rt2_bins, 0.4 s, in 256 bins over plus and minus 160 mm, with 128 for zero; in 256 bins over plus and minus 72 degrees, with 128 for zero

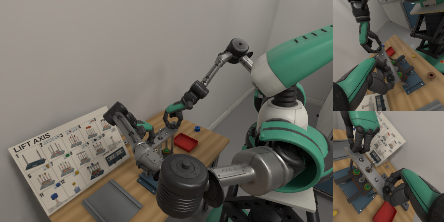R 460 13 981, -1 0 -100, 99 16 -1, 20, tips 14 29 124, 24 63 125, 6 64 125, -10 43 56, -22 41 51. L 500 194 983, 1 0 -100, 25 97 0, 20, tips 16 -30 124, 24 -65 125, 6 -66 125, -10 -43 56, -22 -41 51. Base. Camera 160 678 1498, 39 -77 -51, -89 -46 1

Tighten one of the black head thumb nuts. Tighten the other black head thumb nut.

0 128 127 128 128 128 46 243 128 128 128 128 128 128 128 128 128 128 128 128 128 128 128 128 128 127 128 127 57 243 128 129 128 128 128 128 128 128 128 128 128 128 128 128 128 128 128 128
